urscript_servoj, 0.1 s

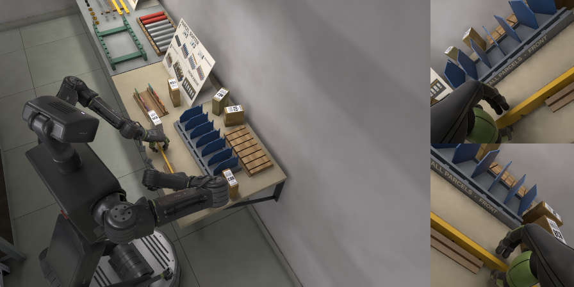R joints 77 17 -121 124 -151 97 -46, 350 -56 41, 4 -2 -100, 97 -24 5, 26, tips 15 26 125, 23 67 125, 6 68 125, -10 40 66, -21 39 60. L joints 67 56 -105 123 17 -55 79, 408 172 40, 4 -1 -100, -96 27 -4, 26, tips 15 -27 124, 24 -67 126, 7 -67 125, -10 -40 66, -21 -39 60. Torso joints 445. Base. Camera -17 -668 1326, 41 43 -81, 74 -67 1
servoj([1.3454, 0.2933, -2.1182, 2.1556, -2.6334, 1.6883, -0.8081]) # right
rq_move(186) # right
set_thumb([0.015, 0.026, 0.125]) # right
set_index([0.023, 0.067, 0.125]) # right
set_middle([0.006, 0.068, 0.125]) # right
set_ring([-0.010, 0.040, 0.066]) # right
set_little([-0.021, 0.039, 0.060]) # right
servoj([1.1630, 0.9837, -1.8317, 2.1543, 0.2994, -0.9603, 1.3711]) # left
rq_move(187) # left
set_thumb([0.015, -0.027, 0.124]) # left
set_index([0.024, -0.067, 0.126]) # left
set_middle([0.007, -0.067, 0.125]) # left
set_ring([-0.010, -0.040, 0.066]) # left
set_little([-0.021, -0.039, 0.060]) # left
set_torso([0.445])
set_base([0.000, 0.000, 0.0000])

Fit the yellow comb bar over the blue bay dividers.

servoj([1.3173, 0.2846, -2.1419, 2.1216, -2.6653, 1.6696, -0.7986]) # right
rq_move(185) # right
set_ring([-0.010, 0.040, 0.067]) # right
set_little([-0.021, 0.039, 0.059]) # right
servoj([1.1245, 0.9708, -1.8317, 2.1214, 0.2566, -0.9409, 1.3875]) # left
rq_move(186) # left
set_thumb([0.015, -0.026, 0.124]) # left
set_little([-0.021, -0.039, 0.059]) # left
set_base([0.000, 0.000, -0.0003])
